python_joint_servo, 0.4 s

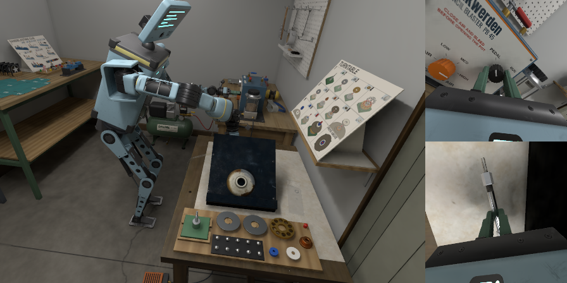R joints 115 26 -123 74 86 -60 45, 616 -233 66, 19 -14 -97, 11 -98 17, 12. L joints 36 27 0 92 36 -16 22, 664 399 193, 100 -6 0, -5 -86 50, 32. Torso joints 441. Base. Camera 472 -1318 756, 1 86 -51, 100 3 8
right.servo_j([2.009, 0.446, -2.140, 1.295, 1.506, -1.042, 0.789])
right.gripper.move(0.012)
left.servo_j([0.636, 0.476, -0.006, 1.607, 0.628, -0.272, 0.387])
left.gripper.move(0.032)
torso.move(0.441)
base.move(0.000, 0.000, 0.000)

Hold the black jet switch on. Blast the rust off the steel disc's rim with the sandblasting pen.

right.servo_j([2.192, 0.464, -2.107, 1.371, 1.612, -1.211, 0.689])
right.gripper.move(0.007)
left.servo_j([0.634, 0.478, -0.009, 1.602, 0.630, -0.267, 0.386])
left.gripper.move(0.022)
torso.move(0.442)
